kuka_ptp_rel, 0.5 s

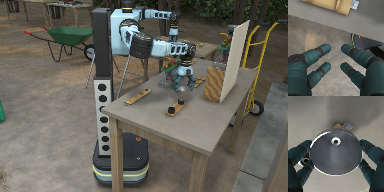R joints 98 83 -109 125 84 -81 26, 372 -325 946, 0 -1 -100, 96 28 0, 72, tips 19 -44 131, 19 44 131, -19 45 132, -19 -43 131. L joints 95 83 -94 116 -89 91 -75, 402 360 1010, 0 0 -100, -32 -95 0, 16, tips 18 16 131, 19 -16 131, -19 -16 131, -19 16 131. Torso joints 734. Base. Camera 117 -1476 1481, 3 89 -46, 100 -2 3

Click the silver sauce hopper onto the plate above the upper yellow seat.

R: PTP_REL {A1 3.05, A2 0.72, A3 3.81, A4 1.61, A5 3.93, A6 -4.74, A7 -1.06}
R: GRIP(55.6)
R: SET_thumb({thumb_x -0.3, thumb_y 5.3, thumb_z -2.3})
R: SET_index({index_x 0.0, index_y -7.9, index_z -5.9})
R: SET_middle({middle_x 0.0, middle_y -7.9, middle_z -5.4})
R: SET_ring({ring_x 0.0, ring_y 6.9, ring_z -4.9})
L: PTP_REL {A1 -0.01, A2 0.08, A3 0.00, A4 0.03, A5 0.00, A6 -0.02, A7 -0.05}
